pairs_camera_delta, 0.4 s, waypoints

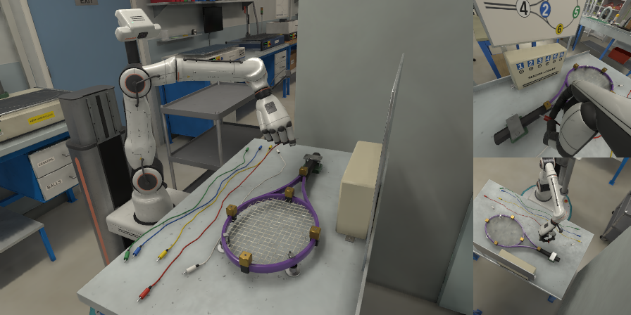R 201 -57 1174, 39 70 60, 14 60 -79, 0, tips 25 53 155, 27 77 157, 9 64 89, -14 61 79, -31 60 72. Base. Camera 619, -5 -90 -44

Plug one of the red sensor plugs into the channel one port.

position x=+44 y=-12 z=-38 rotation rx=+4.1 ry=+14.9 rz=+8.8 thumb thumb_x=+2 thumb_y=+12 thumb_z=-6 index index_x=+2 index_y=-11 index_z=-6 middle middle_x=+0 middle_y=+0 middle_z=+1 ring ring_x=+0 ring_y=+0 ring_z=-1 little little_x=+1 little_y=+0 little_z=+0 | base forward=+0 left=+0 turn_left=+0.0
